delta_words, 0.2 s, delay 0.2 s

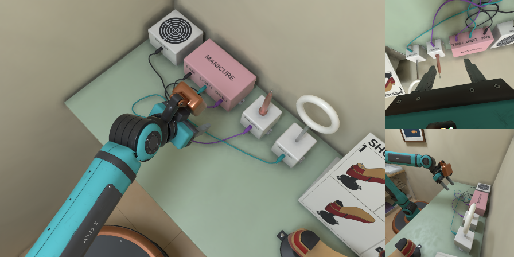R 4 784 367, 53 67 51, -70 0 72, 68. Camera 1844, 0 92 39, 100 0 0

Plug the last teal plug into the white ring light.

done
